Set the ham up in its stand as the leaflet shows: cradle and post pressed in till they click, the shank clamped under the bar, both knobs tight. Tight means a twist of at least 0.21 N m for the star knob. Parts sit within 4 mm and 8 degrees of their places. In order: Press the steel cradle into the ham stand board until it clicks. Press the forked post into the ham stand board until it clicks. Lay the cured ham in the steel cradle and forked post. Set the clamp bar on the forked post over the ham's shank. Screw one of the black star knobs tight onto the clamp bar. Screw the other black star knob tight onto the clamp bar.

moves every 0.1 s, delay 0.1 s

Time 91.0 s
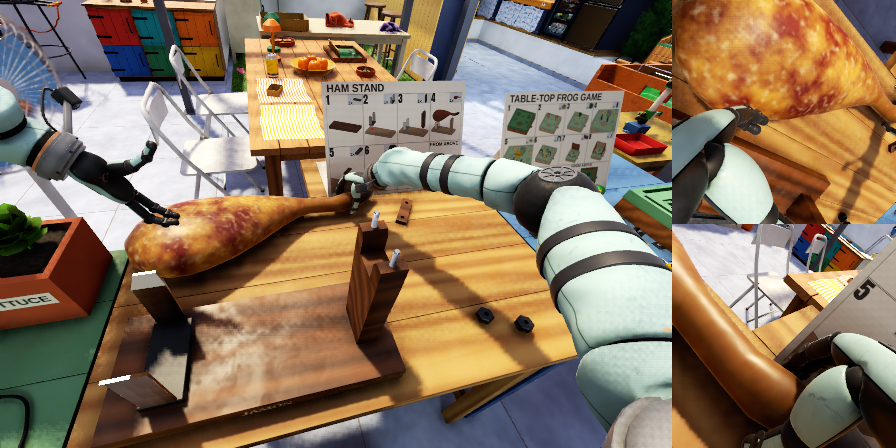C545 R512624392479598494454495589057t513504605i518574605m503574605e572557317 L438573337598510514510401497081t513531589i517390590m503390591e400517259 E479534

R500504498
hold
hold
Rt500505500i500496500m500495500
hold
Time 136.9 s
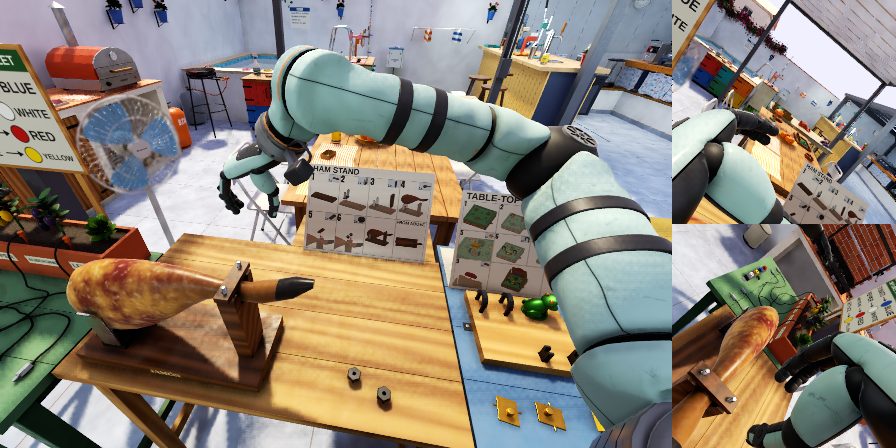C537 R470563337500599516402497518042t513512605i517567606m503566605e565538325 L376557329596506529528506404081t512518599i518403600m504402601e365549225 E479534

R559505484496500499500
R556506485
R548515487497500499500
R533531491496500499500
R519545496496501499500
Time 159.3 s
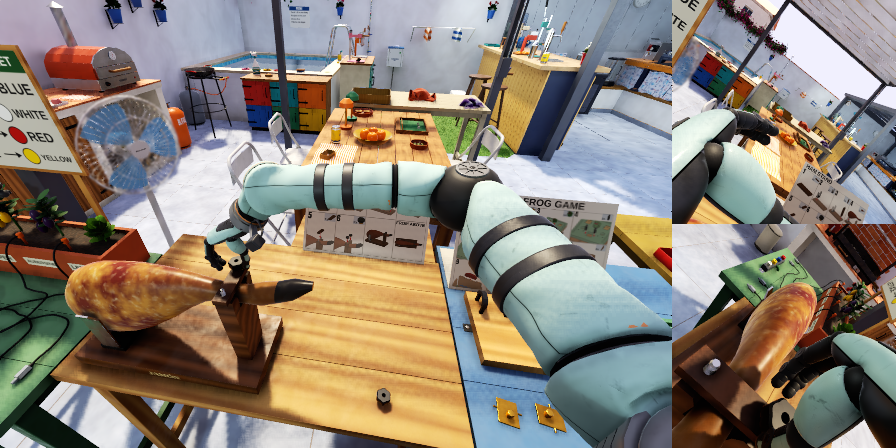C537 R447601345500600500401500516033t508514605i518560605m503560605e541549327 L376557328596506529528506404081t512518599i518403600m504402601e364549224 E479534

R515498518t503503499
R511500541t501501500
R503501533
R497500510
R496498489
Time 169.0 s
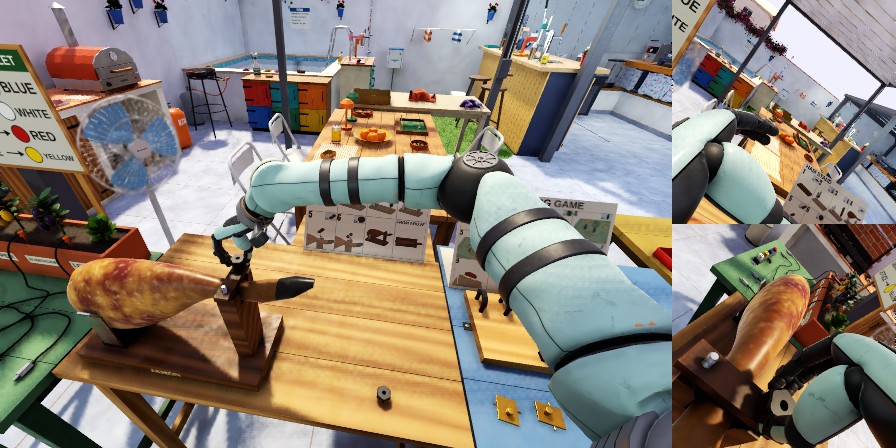C537 R450601350500600499403500523021t510521604i519553605m504558605e543546328 L376557329596506529528506404081t512518599i518403600m504402601e365549225 E479534

Rt503509498i499496499m500496499
Rt492496500i500502500m501501500
R504498505501501500500t491490501i501504500m501502500
Rt491492500i501504500m501503500
Rt493495500i500503500m501503500
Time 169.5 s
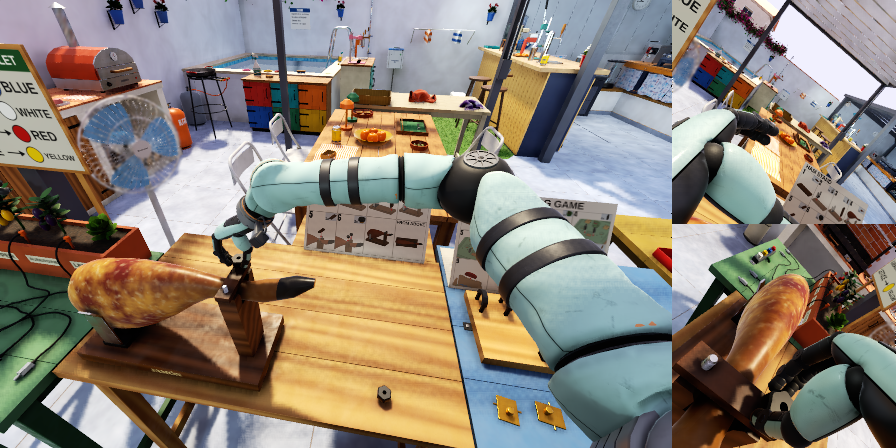C537 R450600350500600500403500524024t515520604i519554604m504559605e544546328 L376557329596506529528506404081t512518599i518403600m504402601e365549226 E479534

Rt496494500i500506501m500506500
R501498499t499492501i499511501m500508500
Rt501494500i499512500m499505500
Rt502497500i499506500
Rt502500500i499501500
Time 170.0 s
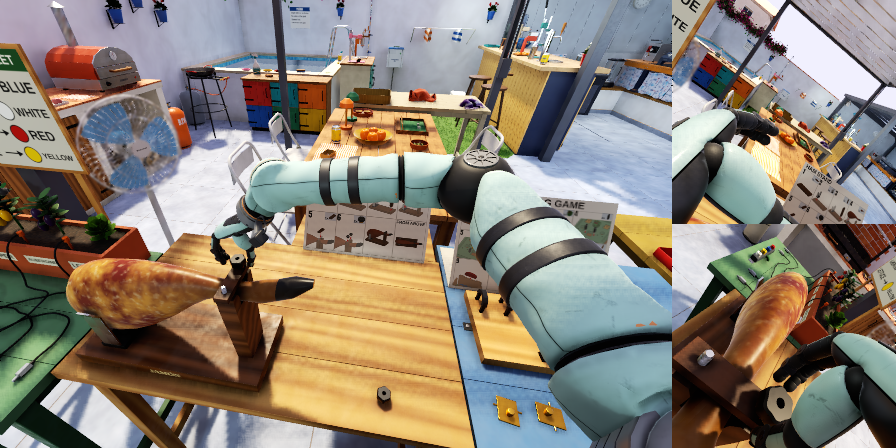C537 R450600350500600500403500524043t511511604i519567605m504567606e543546328 L376557329596506529528506404081t512518599i518403600m504402601e365549225 E479534

hold
hold
R502496499
R502492499 L502498499
R501483499
R501475499
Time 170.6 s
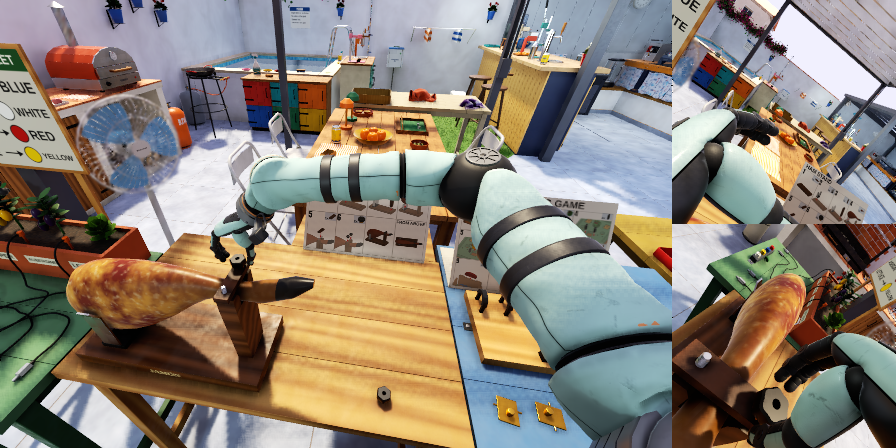C537 R450598350500600500403500524042t513512604i518567605m504567606e544545327 L376557329596506529528506404081t512518599i518403600m504402601e365549225 E479534

R502473499
R502477499
R501486499
hold
hold
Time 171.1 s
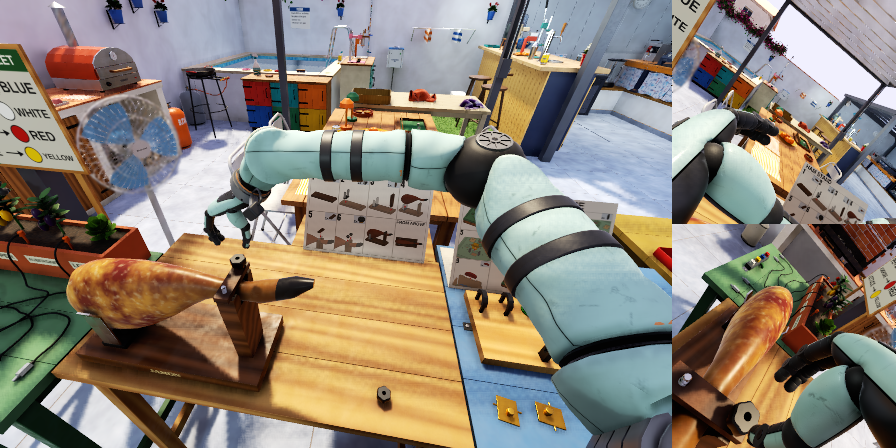C537 R450588350500600500403500524042t513512604i518567605m504567606e544540327 L376557329596506529528506404081t512518599i518403600m504402601e365549225 E479534

hold
hold
R511499495500498500500
R522499490500495500500
R537498484500492500500
R549498479500489500500
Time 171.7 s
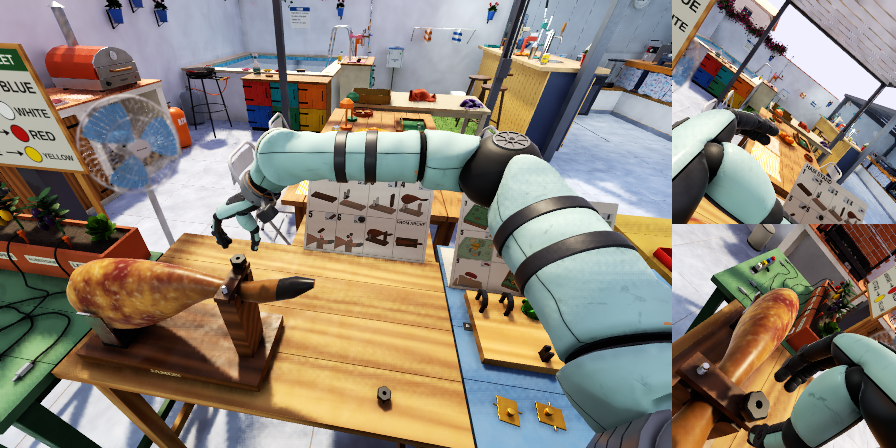C537 R456588347500600500402500519042t513512604i518567605m504567606e549540327 L376557329596506529528506404081t512518599i518403600m504402601e365549225 E479534

R555499475499488500500e550501493
R557499474499487500500e553500488
R557498474499486499500
R557500474499486499500
R556501475499487499500
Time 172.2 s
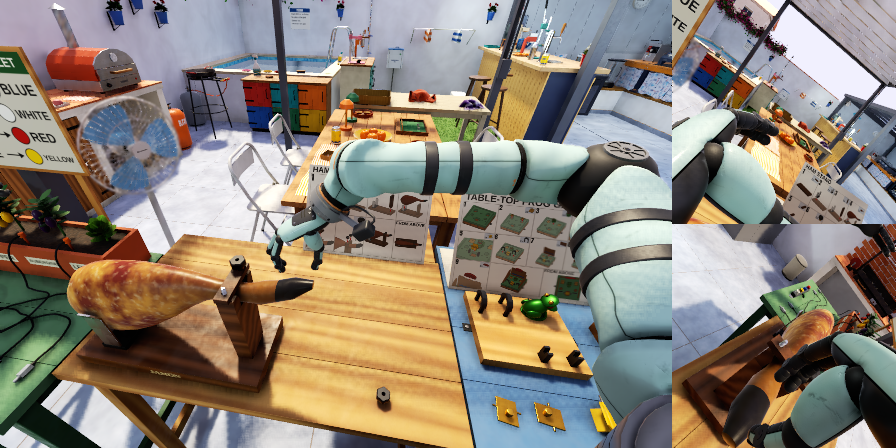C537 R485588334499600501400499495042t513512604i518567605m504567606e577540322 L376557329596506529528506404081t512518599i518403600m504402601e364549225 E479534

R553504476499487499500
R545517479499486499500
R536531483498486499500
R527544488499487499500
R521553491499487499500
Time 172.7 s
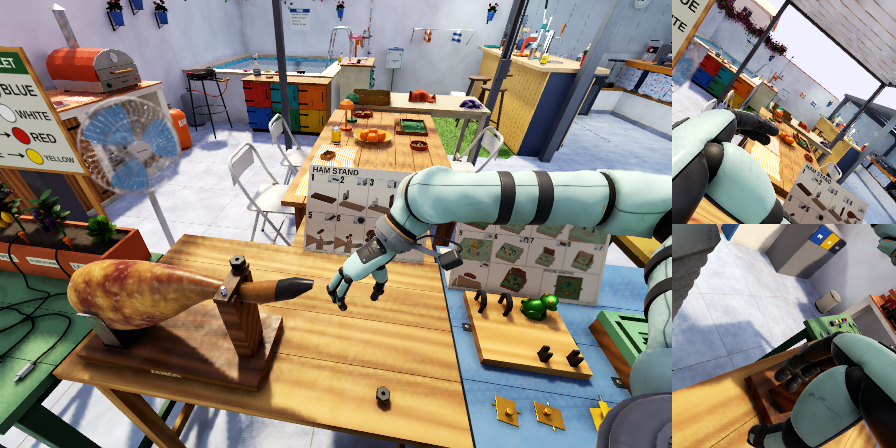C537 R509599324499600500404500471042t513512604i518567605m504567606e598544309 L376557329596506529528506404081t512518599i518403600m504402601e364549226 E479534

R518556491499487500500e502524501
R518556491500487500500e499525502
R518556491501487499500e499527502
R518556491500487500500
R517554491500488500500
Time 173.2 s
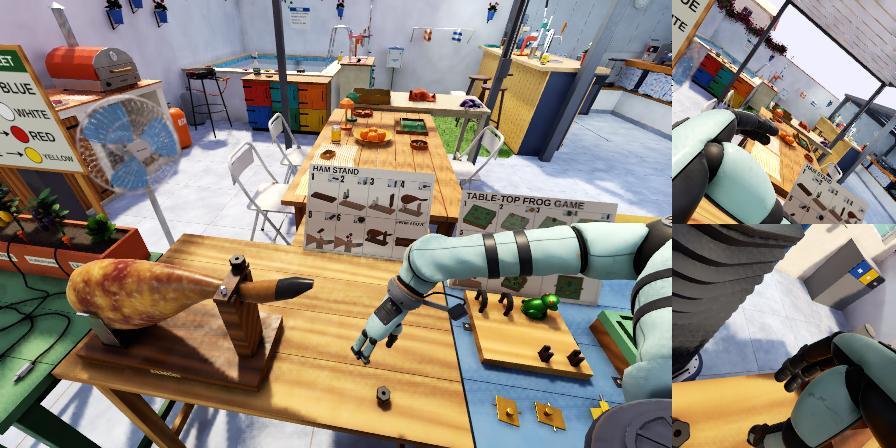C537 R519631319500600500415500448042t513512604i518567605m504567606e600557308 L376557329596506529528506404081t512518599i518403600m504402601e364549225 E479534

R516550492501489500500
R512538494501491500500
R508524496501494499500
R505511497
hold
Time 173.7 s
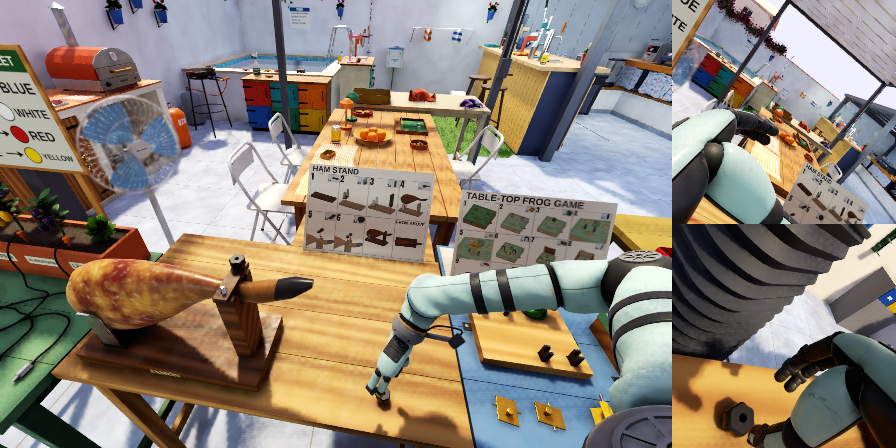C537 R526652316500600500425500434042t513512604i518567605m504567606e599571308 L376557329596506529528506404081t512518599i518403600m504402601e364549225 E479534

R501499499500500500500
hold
R500498500
R500499500
R500505499500498500500
R501511499500496500500
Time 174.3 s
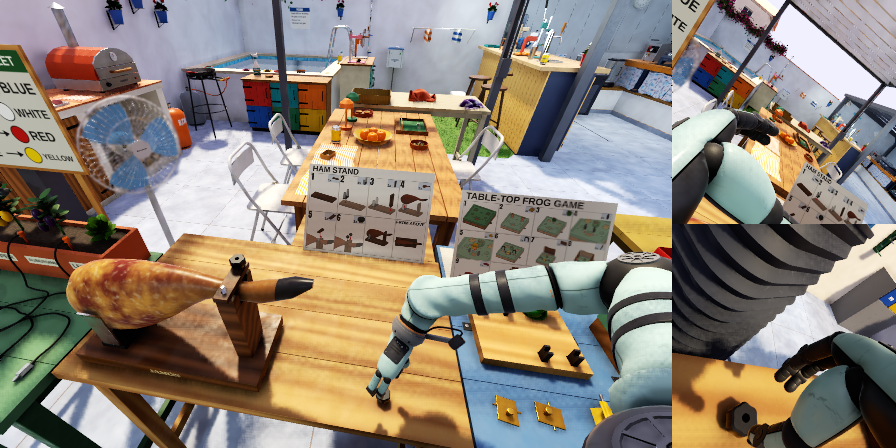C537 R526653316500600500425500434042t513512604i518567605m504567606e598572308 L376557329596506529528506404081t512518599i518403600m504402601e364549225 E479534

R501517499500495500500
R500520499501495500500
R500518499
R501515499500499500500e493509502
R501511499
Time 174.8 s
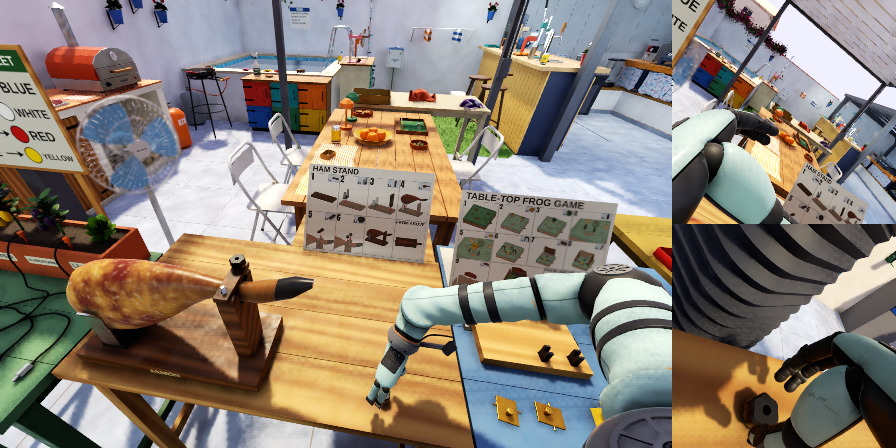C537 R526662316500600500430500429042t513512604i518567605m504567606e595578309 L376557329596506529528506404081t512518599i518403600m504402601e364549225 E479534

R500507499
hold
hold
hold
hold
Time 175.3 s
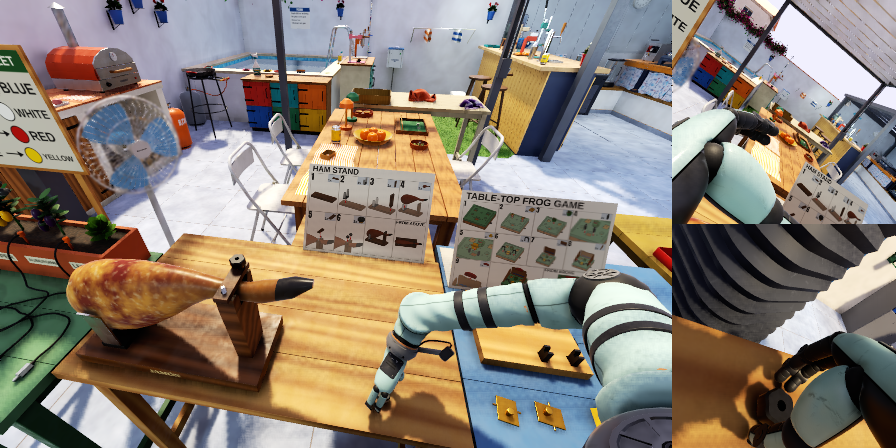C537 R526666315500600500430500428042t513512604i518567605m504567606e594581309 L376557329596506529528506404081t512518599i518403600m504402601e364549225 E479534

hold
R500499500
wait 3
Rt500505500i500495500m500495500
hold
Rt500505500i500494500m500495500
Rt500504500i500494500m500494500
Rt500504500i500494500m500495500
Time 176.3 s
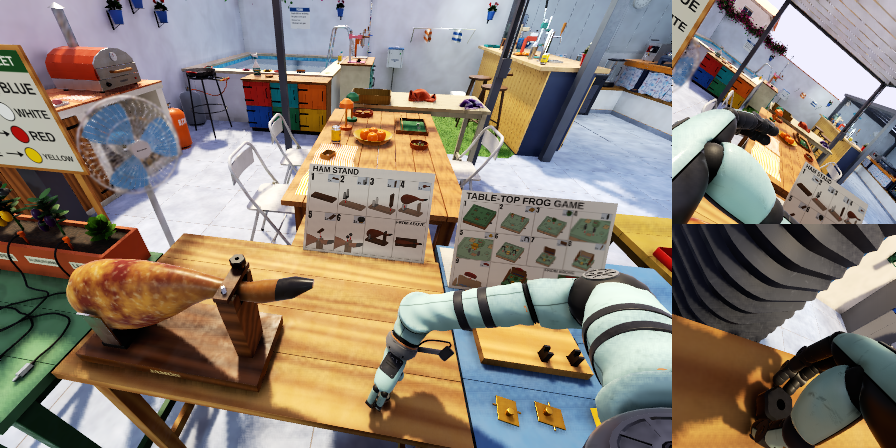C537 R526666316500600500430500429033t513516604i518562606m504562606e593581309 L376557329596506529528506404081t512518599i518403600m504402601e364549225 E479534

Rt500504500i500494500m500494500
Rt500504500i500494500m500494500
Rt500501499i500498499m500499499
Rt500507499i500496499m500499499
Rt501512497i500494498m500498498
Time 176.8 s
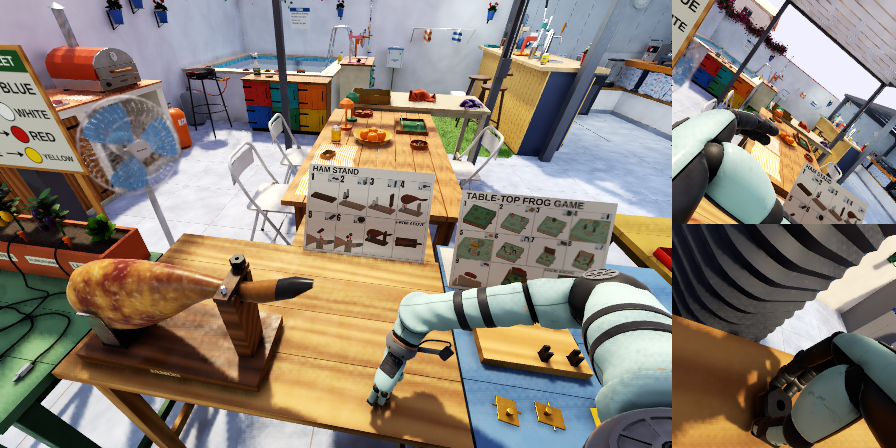C537 R526666316500600500430500429026t513518605i518555606m504556606e593581309 L376557329596506529528506404081t512518599i518403600m504402601e364549225 E479534

Rt501514497m500496499
Ri499492497m500495498
Ri499492498
hold
Rm500495499
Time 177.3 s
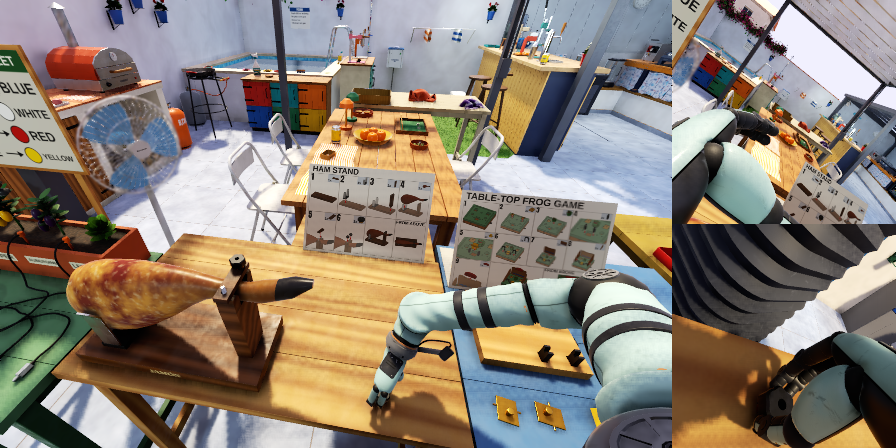C537 R526666316500600500430500429024t513520604i518555605m504557605e593581309 L376557329596506529528506404081t512518599i518403600m504402601e364549225 E479534

R500496499
R500490499
R500481500
R499471500
R494462501500501500500
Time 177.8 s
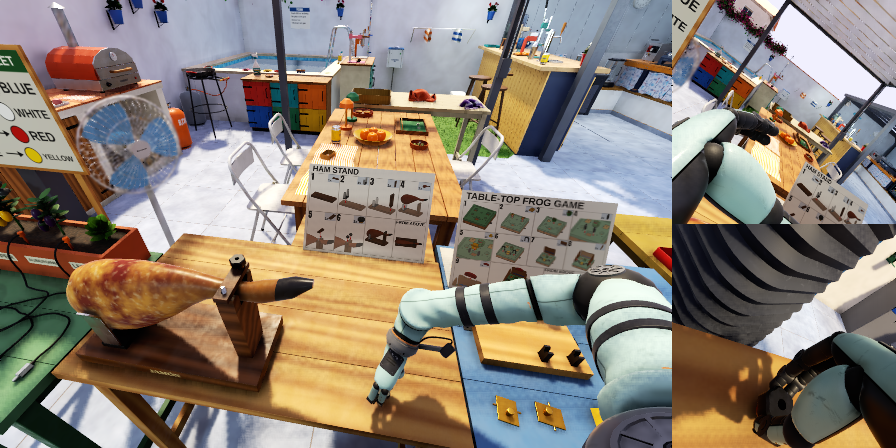C537 R525662316500600500430500429024t513520604i518555605m504557606e594578309 L376557329596506529528506404081t512518599i518403600m504402601e364549225 E479534

R487455502500502500500
R481450503500503500500
R477448505499503500500e493474510
R475447505499503500500e490474511
R475446505499504500500e489476510
